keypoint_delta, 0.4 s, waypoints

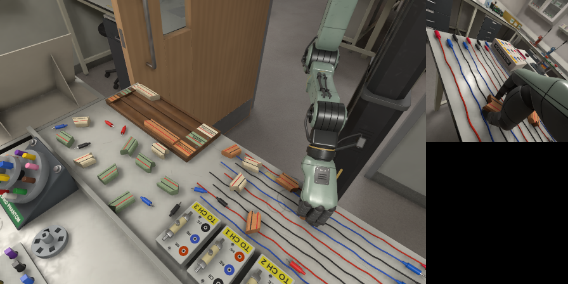R 285 615 341, 0 100 0, -16 0 -99, 18, tips 19 29 148, 20 80 149, 8 52 89, -13 48 79. Base. Camera 637, 2 72 70, 100 -3 0

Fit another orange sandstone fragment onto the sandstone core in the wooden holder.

R468466516494499483505499516t501517496i502484496m500500493r500500495 B500500500
